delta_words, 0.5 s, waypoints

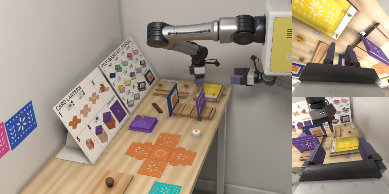R 404 986 2005, -93 6 36, 36 0 93, 94. L 217 1012 2000, 1 100 -2, 4 -2 -100, 30. Base. Camera 1937, -3 47 88, 100 6 0

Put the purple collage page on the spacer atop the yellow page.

R right 0 L right 9 up 38 near 27 tipnear 3 ccw 34 tipright 1 B500500500
